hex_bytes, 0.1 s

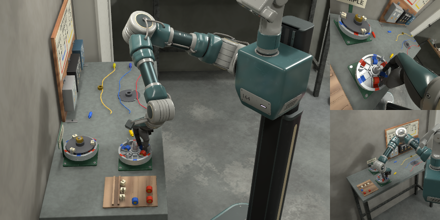R -72 1009 1298, 2 100 -1, -53 2 85, 7, tips 15 31 124, 16 60 125, 7 45 63, -10 42 56, -22 41 51. Base. Camera 1063, 0 55 83, 100 -1 0

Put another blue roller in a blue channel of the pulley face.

800800800800800800E89800800800800800800800800800800800800800800800800800800
